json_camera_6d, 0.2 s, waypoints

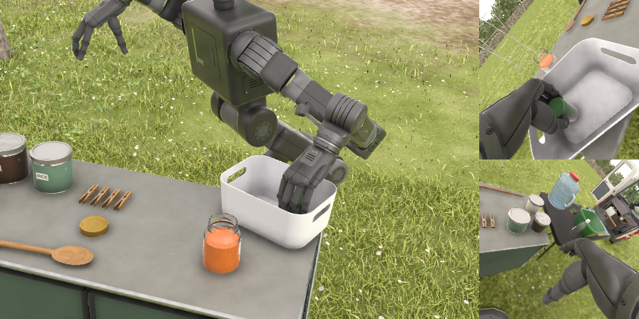R -353 -276 1465, -6 87 49, -86 20 -46, 96, tips 15 -12 123, 21 106 124, 4 106 125, -13 107 122, -28 104 102. L 119 98 1217, -7 87 49, 74 -29 61, 36, tips 15 -20 125, 21 -71 126, 4 -70 125, -12 -65 122, -28 -67 109. Camera 732, 6 -87 -49
{"right": {"position": [-0.353, -0.276, 1.465], "rotation": [0.500, 0.449, -0.740, -0.864, 0.201, -0.462], "gripper": 0.096, "thumb": [0.015, -0.012, 0.123], "index": [0.021, 0.106, 0.124], "middle": [0.004, 0.106, 0.125], "ring": [-0.013, 0.107, 0.122], "little": [-0.028, 0.104, 0.102]}, "left": {"position": [0.119, 0.098, 1.217], "rotation": [-0.674, -0.400, 0.621, 0.736, -0.289, 0.612], "gripper": 0.036, "thumb": [0.015, -0.020, 0.125], "index": [0.021, -0.071, 0.126], "middle": [0.004, -0.070, 0.125], "ring": [-0.012, -0.065, 0.122], "little": [-0.028, -0.067, 0.109]}}

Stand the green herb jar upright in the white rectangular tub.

{"right": {"position": [-0.353, -0.276, 1.464], "rotation": [0.500, 0.448, -0.741, -0.864, 0.201, -0.462], "gripper": 0.096, "thumb": [0.015, -0.012, 0.123], "index": [0.021, 0.106, 0.124], "middle": [0.004, 0.106, 0.125], "ring": [-0.013, 0.107, 0.122], "little": [-0.028, 0.104, 0.102]}, "left": {"position": [0.119, 0.094, 1.215], "rotation": [-0.666, -0.401, 0.629, 0.743, -0.284, 0.606], "gripper": 0.043, "thumb": [0.015, -0.015, 0.125], "index": [0.021, -0.076, 0.126], "middle": [0.004, -0.075, 0.125], "ring": [-0.012, -0.071, 0.122], "little": [-0.028, -0.073, 0.109]}}
